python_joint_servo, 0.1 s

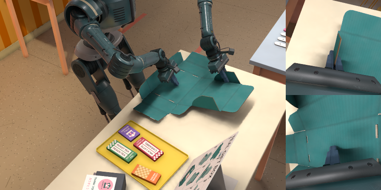R joints 79 24 -115 111 -139 52 -74, 404 0 18, 34 31 -89, 8 -95 -30, 0. L joints 90 18 -121 77 60 -49 77, 624 104 63, 55 2 -84, -3 -100 -4, 3. Torso joints 377. Base. Camera 1030 -1201 1179, -42 61 -68, 84 55 -3
right.servo_j([1.376, 0.419, -2.012, 1.939, -2.428, 0.909, -1.283])
right.gripper.move(0.000)
left.servo_j([1.578, 0.309, -2.111, 1.337, 1.043, -0.850, 1.352])
left.gripper.move(0.003)
torso.move(0.377)
base.move(0.000, 0.000, 0.000)

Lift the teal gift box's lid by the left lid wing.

right.servo_j([1.376, 0.432, -2.029, 1.942, -2.422, 0.890, -1.311])
left.servo_j([1.552, 0.275, -2.077, 1.229, 1.231, -0.898, 1.202])
left.gripper.move(0.000)
